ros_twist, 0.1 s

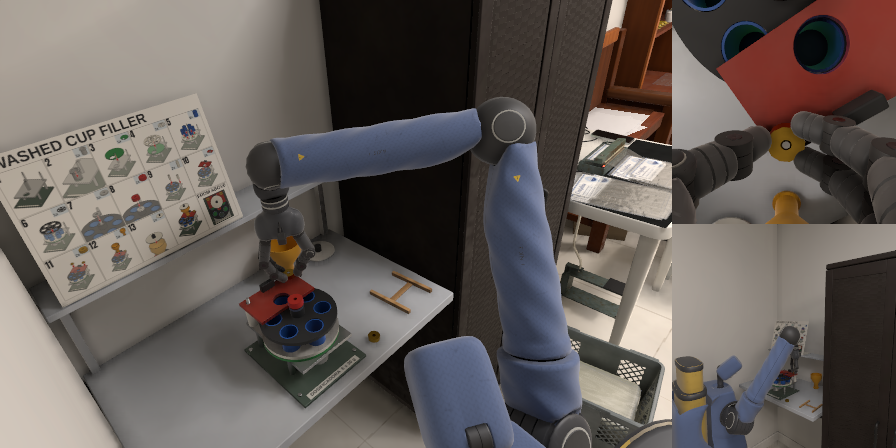R 654 -62 171, 0 0 -100, 47 88 0, 16, tips 0 -21 176, 15 15 177, -15 19 178. Base. Camera -143 290 838, 71 -45 -54, -58 -81 -10

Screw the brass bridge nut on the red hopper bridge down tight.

twist: {linear: {x: 0.001, y: 0.008, z: 0.002}, angular: {x: 0.02, y: 0.00, z: -1.35}}
gripper: {position: 0.001}
thumb: {thumb_x: 0.000, thumb_y: 0.000, thumb_z: 0.000}
index: {index_x: 0.000, index_y: 0.000, index_z: 0.000}
middle: {middle_x: 0.000, middle_y: 0.000, middle_z: 0.000}
cmd_vel: {linear: {x: 0.000, y: 0.000}, angular: {z: 0.00}}
